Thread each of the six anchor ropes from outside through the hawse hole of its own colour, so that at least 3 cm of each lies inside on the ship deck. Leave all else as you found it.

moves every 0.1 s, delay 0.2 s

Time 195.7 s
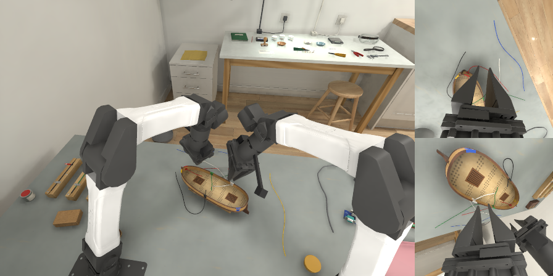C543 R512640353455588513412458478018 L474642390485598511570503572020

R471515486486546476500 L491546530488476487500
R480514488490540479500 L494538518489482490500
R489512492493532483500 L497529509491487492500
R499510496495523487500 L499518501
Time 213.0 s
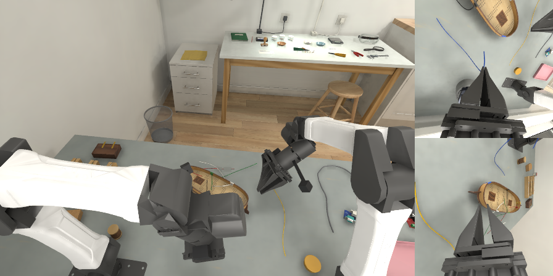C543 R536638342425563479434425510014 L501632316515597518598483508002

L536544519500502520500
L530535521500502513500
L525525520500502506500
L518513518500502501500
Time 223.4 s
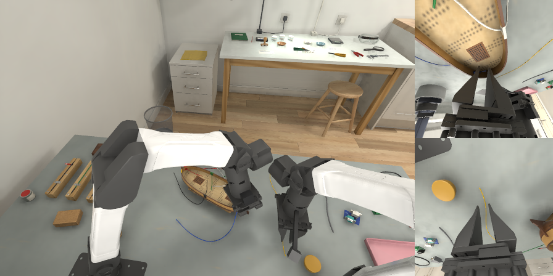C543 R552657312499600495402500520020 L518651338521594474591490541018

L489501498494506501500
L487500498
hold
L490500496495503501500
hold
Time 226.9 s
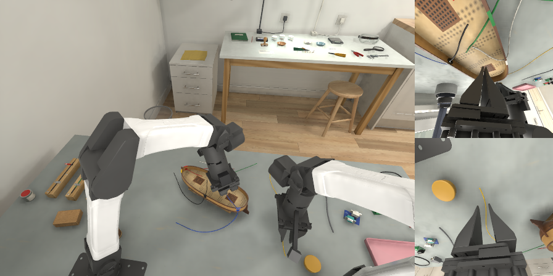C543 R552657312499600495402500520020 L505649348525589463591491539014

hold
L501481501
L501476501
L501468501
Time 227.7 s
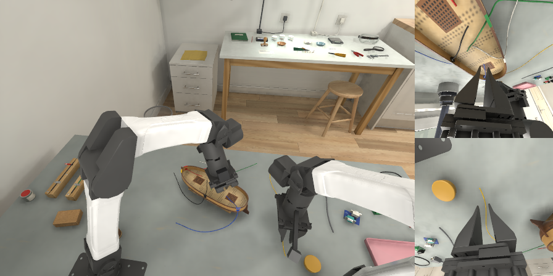C543 R552657312499600495402500520020 L506644349526589463592489538014

hold
hold
hold
R500508501501498500500
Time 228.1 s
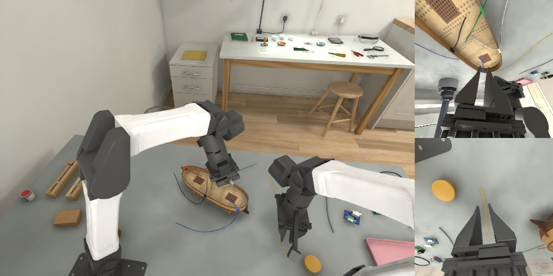C543 R552657312499600495402500520020 L506639349525589463592490538014

R499514500500495500500
R499519500500494500500
R499522499
R499521500500495500500
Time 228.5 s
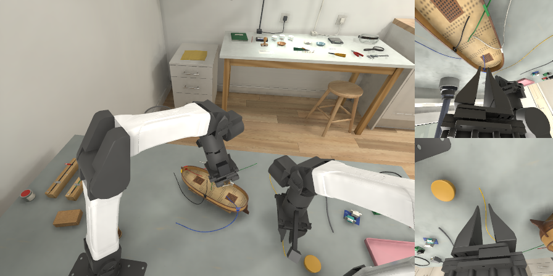C543 R552658312498600496402499519020 L505639349525589463592490538014

R499519501
R499516502
R499513502
R500512502
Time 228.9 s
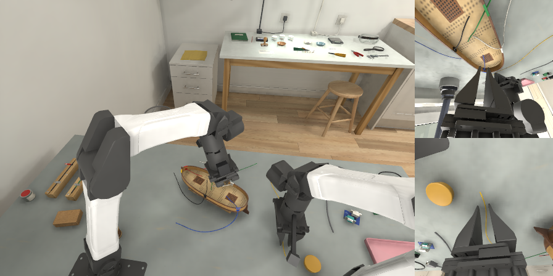C543 R552663311499600494401500517020 L505639349525589463592490538014

hold
hold
R500512502501497500486
hold
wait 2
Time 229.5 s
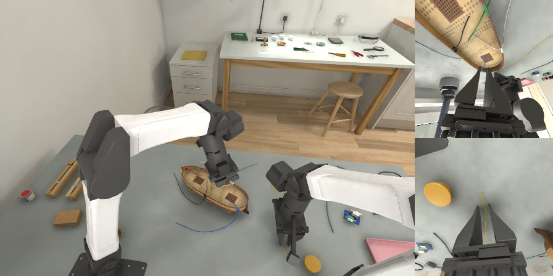C543 R551663311498600495401498516006 L505639349525589463592490538014

R502507500500499499500
R501498500500500500500
R501493499499500500500
R501492499
R501490501
R503488503501499500500
R504483506
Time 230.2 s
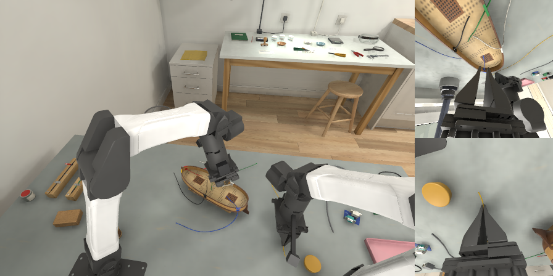C543 R552662311498600493401499516002 L505639349525589463592490538014

R504478507
R504472508
R503467506
R503467503
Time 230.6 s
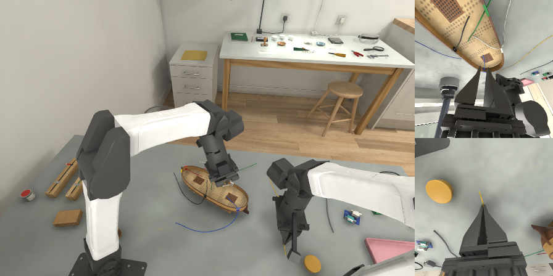C543 R552659312498600494401499516002 L505639349525589463592490538014

R504470499500499499500
R505477496
hold
R505489496
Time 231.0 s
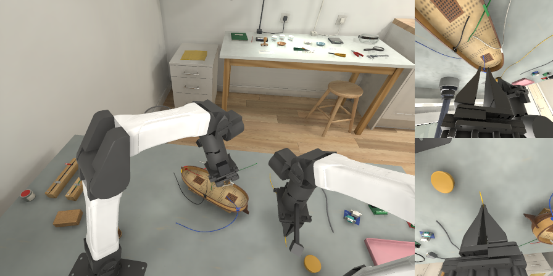C543 R552651314497600495401498516002 L505639349525589463592490538014

hold
hold
hold
R496486500506494501500 L502493506499492498500
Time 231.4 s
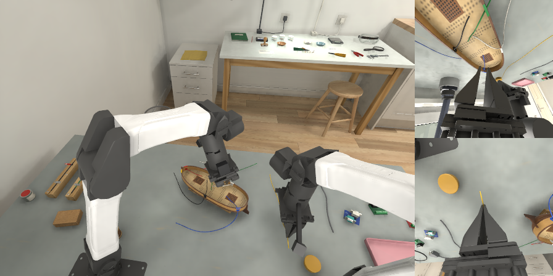C543 R553651312498600493401499516002 L505639349525589463592490538014

R490479498511488503500 L502499513497484500500
R482468498517479504500 L496498520494471503500
R476459501521471505500 L490497525491461505500
R469455507526467507500 L486496529489454506500
R464455511528465507500 L484496529487450507500
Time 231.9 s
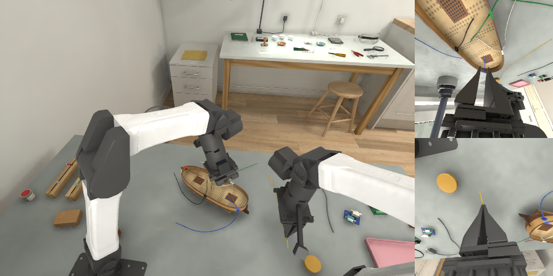C543 R549647311495600501400494505002 L504639350527589464587494550014

R463455509529464507500 L482497526485448508500
R462455508529464507500 L482497524484447508500
R461453509529465508500 L482497523483447507500
R460454510528467509500 L482497523482446507500
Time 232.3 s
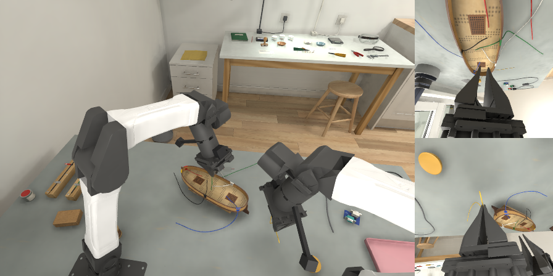C543 R537634311481596522407489465002 L496637359536588469552509585014

R457461511525468507500 L483498523482446506500
R453469513523469504500 L483499522481447505500
R450472513522471503500 L482503519479447506500
R447472514522472504500 L480506516477447506500
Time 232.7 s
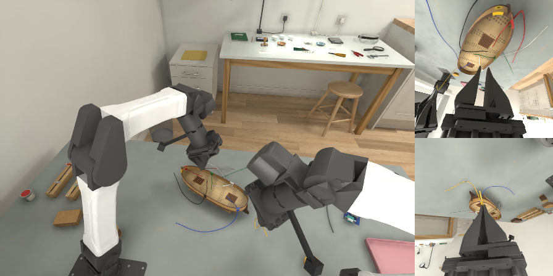C543 R527624311467589531421492439002 L489636364542587474512523597014

R446469514523474505500 L480508515476447505500
R445465515523476507500 L481507515477447504500
R442465517524479507500 L481501514478448502500
R440469519523481507500 L482494514480448500500
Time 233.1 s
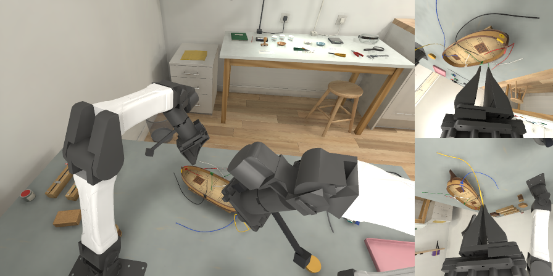C543 R512617311454582535443503418002 L481636369548585481460541582014

R440474522522483505500 L482492515481448499500
R442479525522485504500 L482491516481448498500
R443482528521487502500 L483491516481448497500
R444486530521488502500 L483490517481448497500
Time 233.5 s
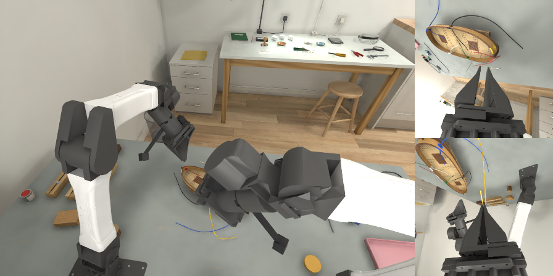C543 R497611315445574539457515411002 L474637373553584488427552545014

R445491531520490500500 L484491517480449496500
R446495533519491499500 L485493516480449495500
R450500537519493497500 L485495516480450494500
R453503542518494496500 L485495516479450493500
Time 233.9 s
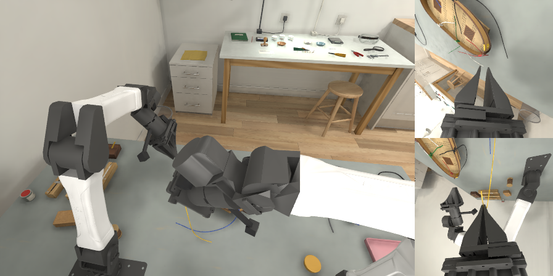C543 R483611322442569543467529410002 L467637376556583497417556496014

R457508544517495494500 L485494517479450492500
R461512545516495492500 L485494519479450492500
R469519543514496488500 L486494517479450491500
R477525542513496484500 L487493516478451490500
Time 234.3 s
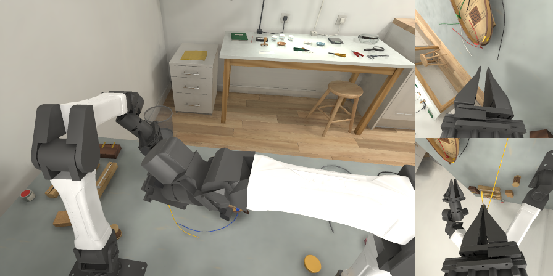C543 R472614330443567547474540412002 L462639379558581503429553454014

R480528542512496482500 L488493515477451489500
R482530543511496481500 L488493515477451488500
R485533545510496480500 L488493514476452488500
R489537546509496479500 L489492513475452487500
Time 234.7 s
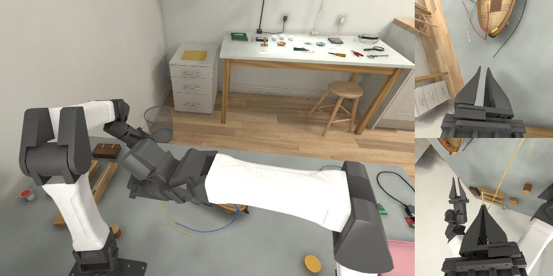C543 R462622341449568552484552416002 L457640381560579511466538414014

R495541545508496477500 L490491512475453486500
R501544543507496476500 L491491512475455486500
R505546540506496474500 L493491510478461487500
R510547538505496474500 L494491510482468489500
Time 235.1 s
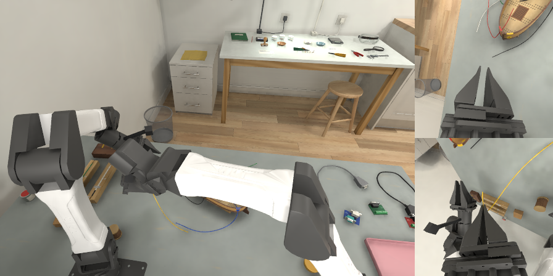C543 R456631354457571556495560420002 L454641382561577517508515401014

R515546534504496474500
R520541529504496476500 L497492508494485494500
R521520523505497483500 L497492506499491496500
R519498517506498492500
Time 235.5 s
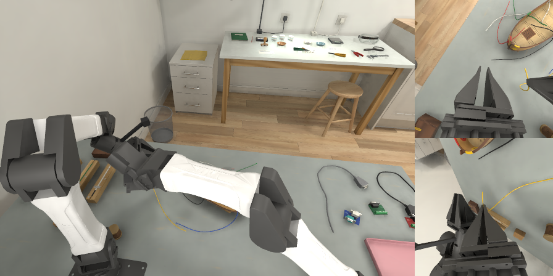C543 R456641362467575557507562422002 L453640383562576518530498405014

R515486512507498497500 L498493503
R512485508
hold
R500469510
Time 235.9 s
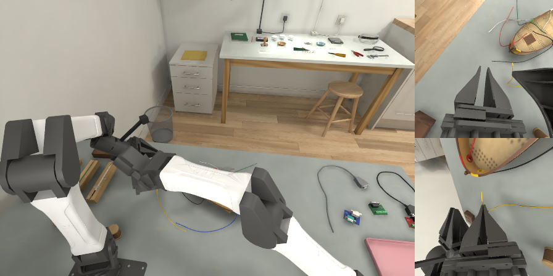C543 R462648365476578557517561423002 L452640384562576519534495406014

hold
hold
R502476508505501504500
hold
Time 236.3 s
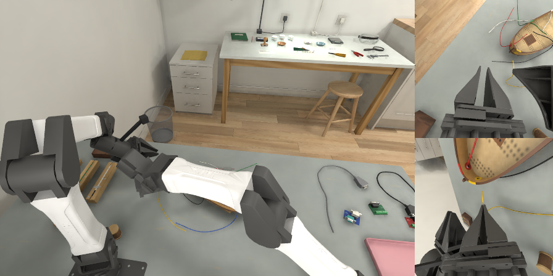C543 R462647366474577558517563424002 L452640384562576519535495406014

R503483506504501502500
R502501503504501498500
R502519499504501494500
R504524499508502491500
R506525500511504489500
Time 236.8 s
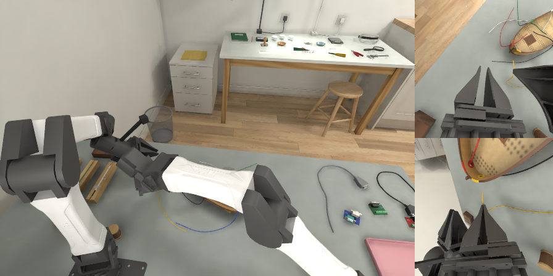C543 R462646366475577559517564425002 L452640384562576519535495406014

R507523501515505487500
R506520501516506487500
R506517501516505489500
R506515502513505491500
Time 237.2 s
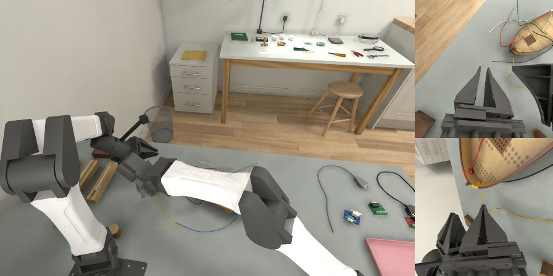C543 R463649365482573565519568429002 L452640384562576519535495406014

R506512503510504493500
hold
R502511503
hold
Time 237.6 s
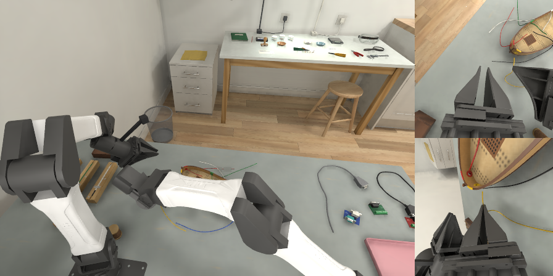C543 R464650365489567573521573435002 L452640384562576519535495406014

hold
R503504502503501497500
R505495504504503498500
R505494504
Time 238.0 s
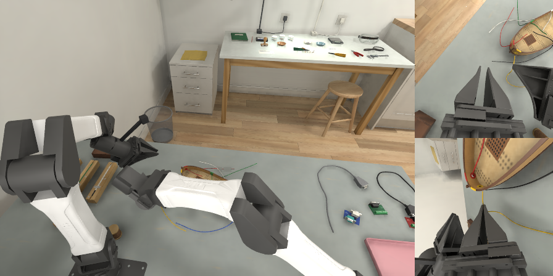C543 R465649366490566575520575437002 L452640384562576519535495406014

R504494504504503499500
hold
hold
hold
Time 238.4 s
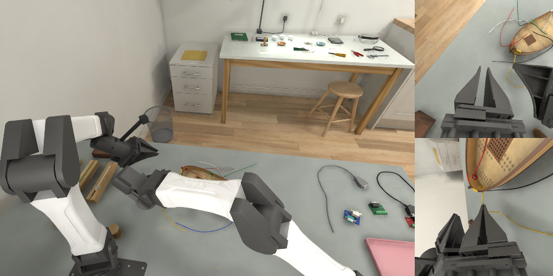C543 R466649366492564576520576438002 L452640384562576519535495406014

R504496504502503501500
R506495506502505503500
R508494507502506504500
R508494506503507505500
R509493507503508505500
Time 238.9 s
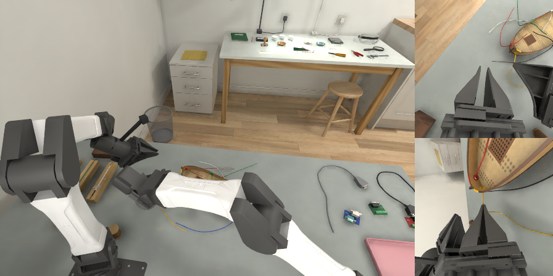C543 R466648367492564576518576438002 L452640384562576519535495406014

R509493507504508505500
R510493508504509505500
R510492507504509506500
hold
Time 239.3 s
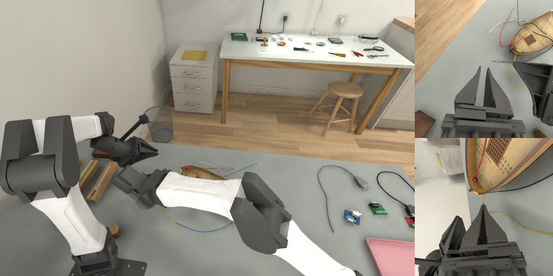C543 R467648368494563577513577438002 L452640384562576519535495406014

hold
R506493505
hold
R503493504502503503500
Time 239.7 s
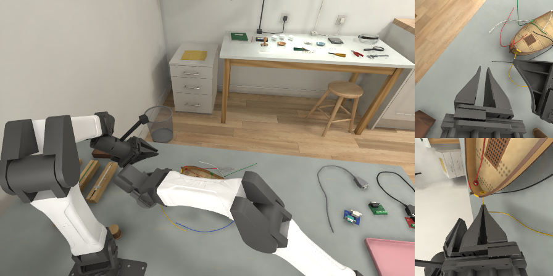C543 R468648368495562578509578438002 L452640384562576519535495406014

R490493500501500506500
R477493495500496510500
R472493494500495512500
R471493495501495513500
R474492496
hold
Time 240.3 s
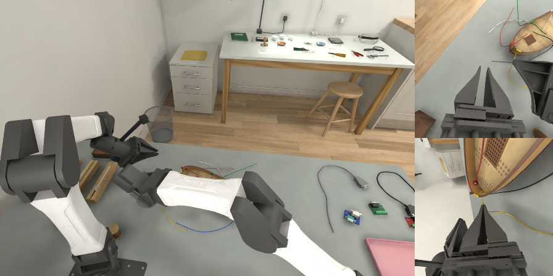C543 R466648367492562578507578438002 L452640384562576519535495406014

R484493498500497507500
R487494499
hold
R491493501501499506500
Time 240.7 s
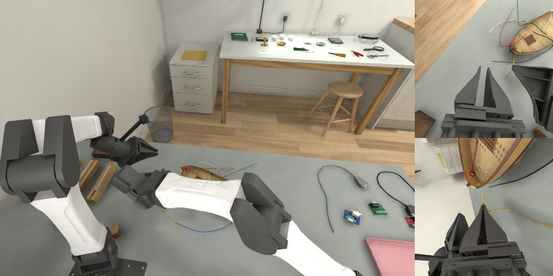C543 R463648367488562578506579439002 L452640384562576519535495406014

R500490506503504505500
R510487511505509505500
R514487513506511505500
R513486512506511505500
hold
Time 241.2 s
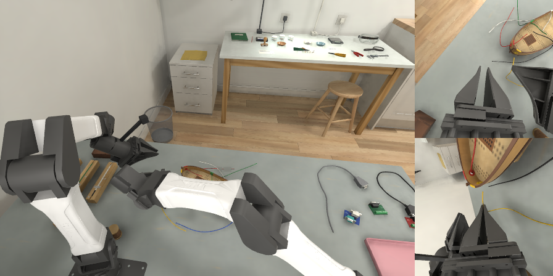C543 R464647368490560579502580440002 L452640384562576519535495406014

hold
hold
hold
hold
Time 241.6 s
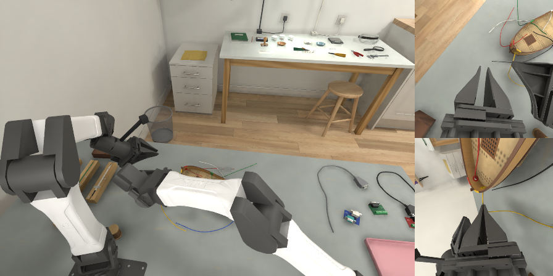C543 R466647369493559581499581441002 L452640384562576519535495406014

hold
R505491504502503500500
R508493503501502498500
R509494502501502497500
R511494502
R512495502501503496500
R513495502500503495500
R515496501
R515496501500503494500
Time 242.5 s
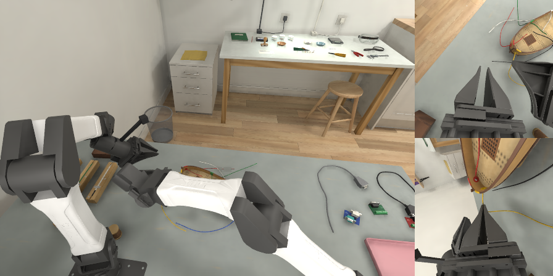C543 R467647369494559581499581441002 L452640384562576519535495406014

R513496502
hold
hold
hold
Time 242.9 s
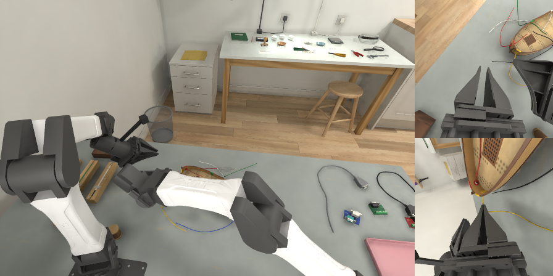C543 R468647368496560580502580440002 L452640384562576519535495406014

R506495503501502500500
R504495503501502503500
R503495503
R502495503501503503500
R502494504501503504500
hold
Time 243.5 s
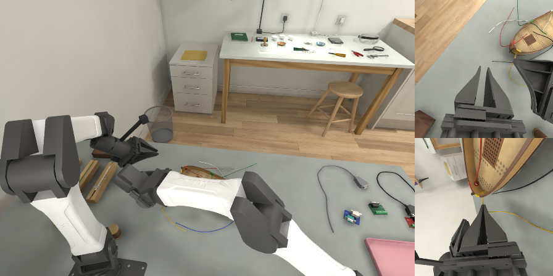C543 R468648368496560580502580440002 L452640384562576519535495406014

hold
R507496503500503501500
R511498502498504499500
R515499502498504498500
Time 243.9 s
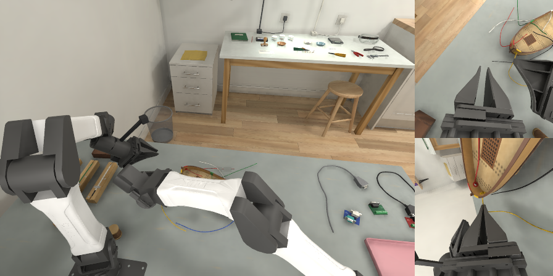C543 R468648368496560580501580440002 L452640384562576519535495406014

R518500502497505497500
R518499503
R516499502497504497500
R513498501
